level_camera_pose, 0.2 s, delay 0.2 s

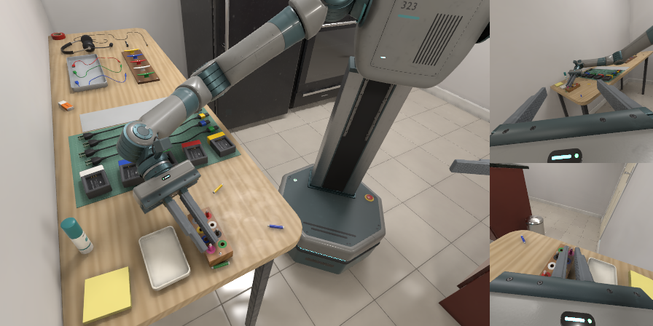R -49 476 268, 62 44 -64, -72 0 -70, 16. L 399 299 268, -99 7 13, 14 8 99, 128. Camera 514, 4 69 73, 100 -6 0
R488619317562544436428500430016 L600575317401507513514508599128

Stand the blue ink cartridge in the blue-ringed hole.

R489613319562549439442476422016
